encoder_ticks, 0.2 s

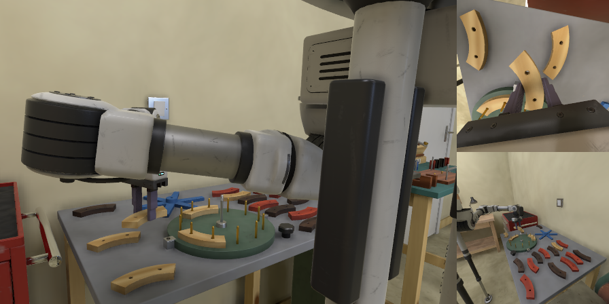R joints -75 98 88 113 82 89 29, 670 139 86, 0 0 -100, 93 38 0, 37. Torso joints 641. Base. Camera -18 392 351, 80 -58 -15, -59 -81 3
1194,3165,3050,3338,2981,3055,2382,37,641,0,0,2048

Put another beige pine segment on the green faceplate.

1275,3193,3052,3340,2956,3043,2067,27,641,0,0,2048
